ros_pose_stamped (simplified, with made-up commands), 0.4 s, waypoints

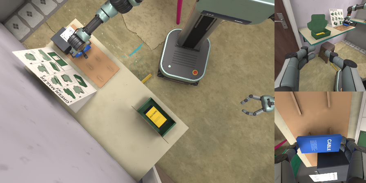R 350 -732 913, -11 -16 -98, 78 -63 1, 107, tips 0 -64 146, 12 60 146, -12 60 147. L 479 260 1060, 35 -87 -34, -93 -37 0, 25, tips 0 22 145, 12 -21 147, -12 -21 147. Base. Camera 698 -291 2337, -12 -3 -99, -24 97 0
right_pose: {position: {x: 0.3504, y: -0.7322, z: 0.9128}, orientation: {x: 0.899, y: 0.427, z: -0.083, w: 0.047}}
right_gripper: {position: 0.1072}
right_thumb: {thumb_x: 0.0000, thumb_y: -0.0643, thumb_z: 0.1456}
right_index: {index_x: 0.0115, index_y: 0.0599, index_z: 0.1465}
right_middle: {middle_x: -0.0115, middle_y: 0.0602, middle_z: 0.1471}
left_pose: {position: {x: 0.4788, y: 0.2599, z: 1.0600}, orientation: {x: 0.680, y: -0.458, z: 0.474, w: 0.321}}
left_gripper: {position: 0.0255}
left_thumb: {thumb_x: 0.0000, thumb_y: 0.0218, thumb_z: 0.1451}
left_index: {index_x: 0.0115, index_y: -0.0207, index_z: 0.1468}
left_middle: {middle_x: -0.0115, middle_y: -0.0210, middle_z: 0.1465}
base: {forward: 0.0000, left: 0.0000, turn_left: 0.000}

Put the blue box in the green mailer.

right_pose: {position: {x: 0.4002, y: -0.6158, z: 0.9363}, orientation: {x: 0.794, y: 0.601, z: -0.072, w: 0.059}}
right_gripper: {position: 0.0927}
right_thumb: {thumb_x: 0.0000, thumb_y: -0.0558, thumb_z: 0.1477}
right_index: {index_x: 0.0115, index_y: 0.0510, index_z: 0.1476}
right_middle: {middle_x: -0.0115, middle_y: 0.0534, middle_z: 0.1481}
left_pose: {position: {x: 0.4789, y: 0.2601, z: 1.0599}, orientation: {x: 0.680, y: -0.458, z: 0.474, w: 0.321}}
left_gripper: {position: 0.0256}
left_thumb: {thumb_x: 0.0000, thumb_y: 0.0217, thumb_z: 0.1452}
left_index: {index_x: 0.0115, index_y: -0.0206, index_z: 0.1468}
left_middle: {middle_x: -0.0115, middle_y: -0.0201, middle_z: 0.1465}
base: {forward: 0.0000, left: 0.0001, turn_left: 0.000}
